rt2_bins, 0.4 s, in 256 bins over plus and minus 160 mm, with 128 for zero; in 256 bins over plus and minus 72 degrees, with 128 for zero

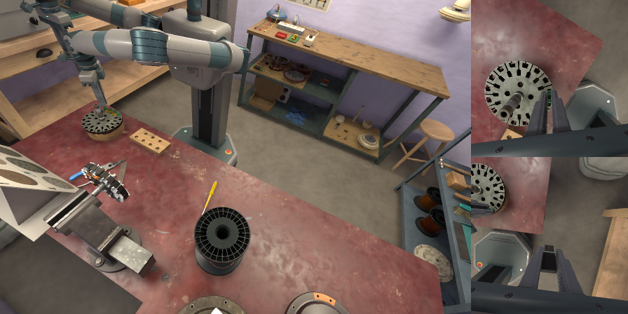R 416 -409 229, 0 -1 -100, 0 -100 1, 25. L 476 -205 97, 0 0 -100, -79 -61 -1, 9. Base. Camera 961 637 747, -62 -22 -75, -46 88 13

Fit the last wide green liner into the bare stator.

0 128 128 128 128 128 128 224 128 127 123 128 128 128 240 128 128 128
